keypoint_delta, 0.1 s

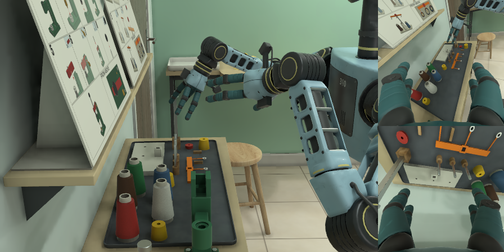R -38 425 1410, -52 85 -10, 19 0 -98, 112, tips 19 -65 131, 19 66 131, -19 65 131, -19 -65 131. L 103 278 1015, -50 42 75, 86 29 41, 112, tips 19 66 131, 19 -66 131, -19 -66 131, -19 66 131. Base. Camera 621, -1 33 94, 100 2 0

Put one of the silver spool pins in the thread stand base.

R488541501503499481496499521t500512500i500488500m500488500r500512500 L500500500 B500500500
